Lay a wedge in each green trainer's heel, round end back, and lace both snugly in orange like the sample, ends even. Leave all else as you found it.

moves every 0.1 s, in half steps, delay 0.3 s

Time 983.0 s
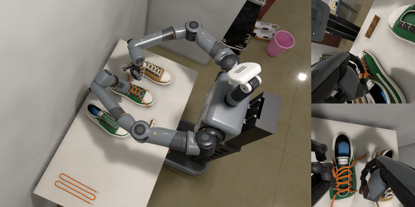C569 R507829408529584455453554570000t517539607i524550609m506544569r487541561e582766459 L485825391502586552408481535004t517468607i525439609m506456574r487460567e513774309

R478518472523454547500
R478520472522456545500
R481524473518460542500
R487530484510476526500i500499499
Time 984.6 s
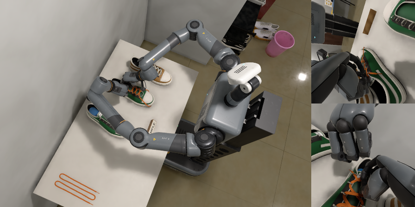C569 R493838402488599490406492532000t517539607i524550609m506545566r487542559e584768459 L484824391503581559408479533004t517468607i525439609m506456574r487460567e513775307

Rr500500502
Rm500500501 L502508499504502499500
Rm500500501 L500528496514504497500
L501546491522504496500
L500550489526504496500
L501548491525506497500
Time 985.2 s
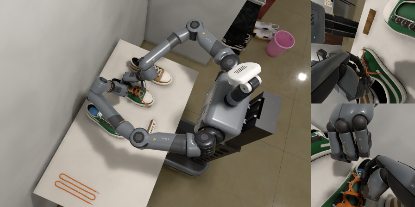C569 R493838402488599490406492533000t517539607i524550609m506544568r487541561e584768459 L484827391505578563408479533004t517468607i525439609m506456574r487460567e513777306

L500544496520506497500
L501538504516504498500
L503526514
L505518518
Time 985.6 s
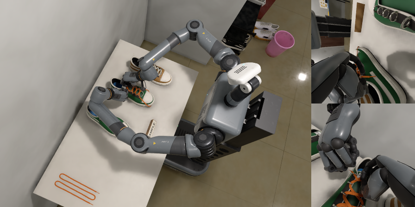C569 R493838402488599490406492533000t517539607i524550609m506544568r487541561e584768460 L484836389509567574409476533004t517468607i525439609m506456574r487460567e516785303

L502512516
L501510513
hold
hold
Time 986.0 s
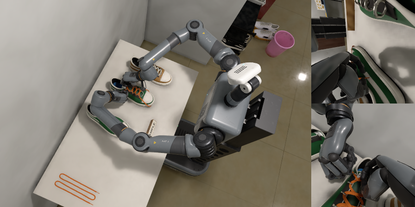C569 R493838402488599490406492533000t517539607i524550609m506544568r487541561e584768460 L485841392511563577409475533004t517468607i525439609m506456574r487460567e517787306

R500500500
hold
hold
L501502502
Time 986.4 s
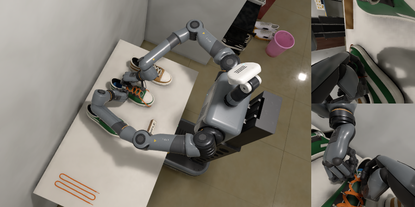C569 R493838402488599490406492533000t517539607i524550609m506544568r487541561e584768460 L485842393510563577409475533004t517468607i525439609m506456574r487460567e517787307

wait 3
L501500502
hold
L501502502
hold
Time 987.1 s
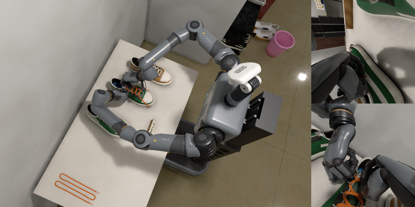C569 R493838402488599490406492533000t517539607i524550609m506544568r487541561e584768459 L485842393510563577409475533004t517468607i525439609m506456574r487460567e517787308

hold
L503500501t500498501i500503500
L504500500t500496500i500505500
Lt500496500i500505500
Lt500496500i500505500
Lt500497500i500505500
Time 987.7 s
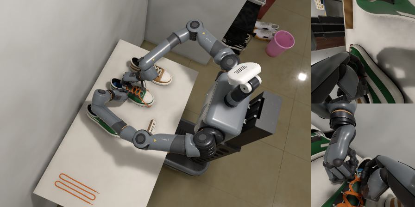C569 R493838402488599490406492532000t517539607i524550609m506544568r487541561e584768459 L485843394510563577409475533001t518466608i525442609m506456574r487460567e517787307

Lt500497500i500505500
Lt500497500i500505499
Rt501503499r500500499 Lt500496500i500505499
Rm500500499 Lt500495500i500505498
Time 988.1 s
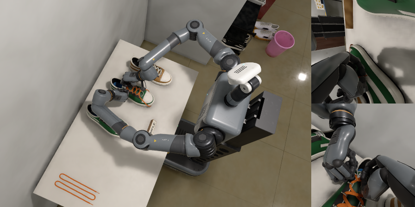C569 R493838402488599490406492533000t517539607i524550609m506544568r487541561e584768460 L485843394510563577409475533000t518463608i524447609m506456574r487460567e518787307

hold
L501492491t500498498i500503498
L498484484t500497497i500504497m500501498r500500498
Ri500497498m500500499r500500499 L499486486m500500497r500500497
hold
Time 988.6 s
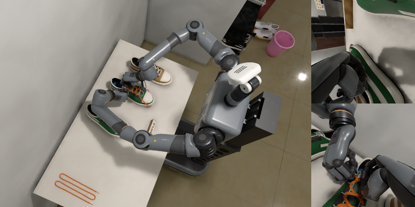C569 R493838402488599490406492533000t517539607i524550609m506544568r487541560e584768460 L486842393510563577409475533000t517461609i524450610m506456574r487460567e517787306

Lm500500497r500500497
Lt501497499
Lm500500498r500499498
Rt501501499i500500499m500500501r500500501 L500500500m500500498
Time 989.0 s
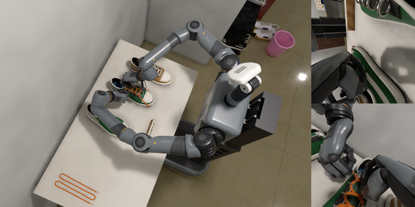C569 R493838402488599490406492533000t517539607i524550608m506544567r487541559e584768460 L485840391510563577409475533000t517461608i524450609m506456572r487460564e517787304

Rt500496500i500506500m500500505r500499505 Lr500499499
Rt500493501i501510501m500500507r500499506 Lt501496499r500500499
Ri501509501r500500506 Li500504498m500500499
Rt500496500m500500504r500500503 Lr500500499
Rr500500502 Lt500496498
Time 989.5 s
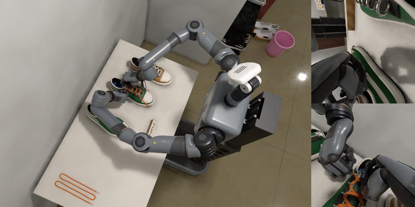C569 R493838402488599490406492533000t517538607i524553608m506544570r487541562e584768460 L485840391510563577409475533000t517461608i524450609m506456569r487459561e517787304

Lm500500499
R502496499 Lr500500499
R508480499502498499500
R518462497506494498500
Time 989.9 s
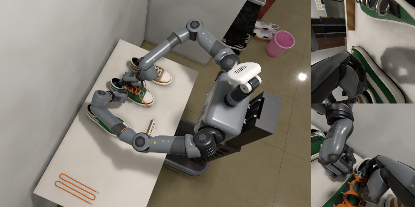C569 R493838402488599490406492533003t517533607i525560609m506544575r487540567e584768460 L485840391510563577409475533000t517461608i524450609m506456568r487459560e517787304

R536460488513486490500 Lm500500499
R553468477521478483500 Lr500499499
R565476468528472478500 Li500504497
R571482462534468476500
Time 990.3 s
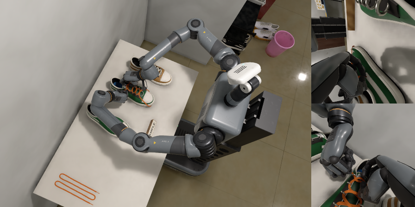C569 R496832401489599492405492529003t517533607i525560609m506544575r487540567e585763461 L485840391510563577409475533000t517461608i524451609m506456567r487459560e517787304

R567492457537466473500 Lt501495498m500500499
R558502452538464470500 Lr500500499
R542516443542462469500 Li500504497
R526530439543460468500e422506421 Li500505497
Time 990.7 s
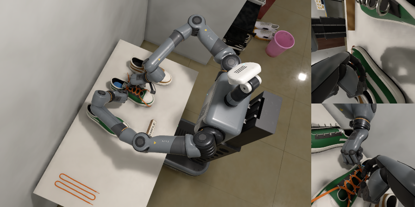C569 R512828394507598517400506505003t517532607i525560609m506544575r487540567e580756458 L485840391510563577409475533000t517460608i524451609m506456566r487458559e517787304

R519538437543458468500e426516409 Lm500499499
R517540438542460469500
R516540442537464473500 Lr500500499
R517542449532468477500 Lm500500499
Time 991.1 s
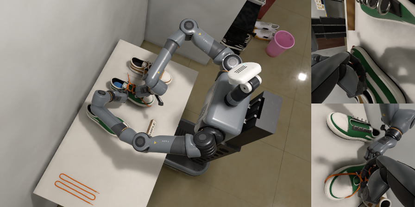C569 R519832384518587546405528484003t517532607i525560609m506544575r487540567e565757442 L485840391510563577409475533000t517460608i524451609m506456565r487458558e517787304

R515546466520480486500
R510544481510490494500
R504528494
hold
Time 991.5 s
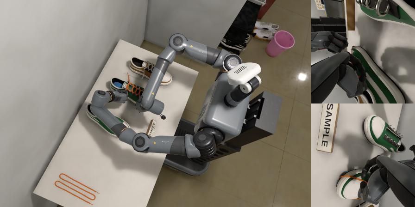C569 R522840372518567572419552472003t517532607i525560609m506544575r487540567e556761423 L485840391510563577409475533000t517460608i524451609m506455564r487458557e517787304

Lr500499499
hold
R502502499
R507514508
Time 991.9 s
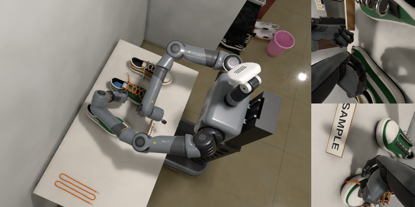C569 R523845371517565574421554471003t517532607i525560609m506544575r487540567e555763421 L485840391510563577409475533000t517460608i524451609m506455564r487458557e517787304

R515528516
R514528518499500498500
R507522519
R505516518
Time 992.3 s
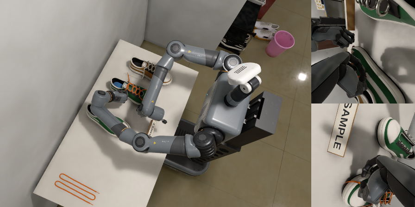C569 R525848373517565574421554471003t517532607i525560609m506544575r487540567e556764422 L485840391510563577409475533000t517460608i524451609m506455564r486457556e517787304

R504512516
hold
R500506506
Rt501499502
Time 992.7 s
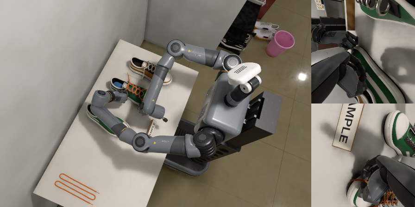C569 R526852376517565574421554471003t517533606i525560609m506544575r487540567e557765424 L485840391510563577409475533000t517460608i524451609m506455564r486457556e517787304

hold
hold
Rt501500502
hold
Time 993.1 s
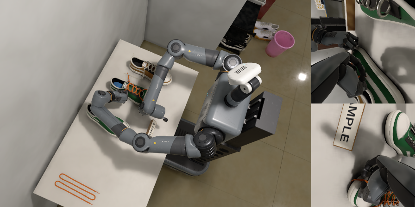C569 R526852376517565574421554471003t517532607i525560609m506544575r487540567e557765424 L485840391510563577409475533000t517460608i524451609m506455564r486457556e517787304

hold
Rt501504501i500496500
Rt500505500i499495500
Ri499495500
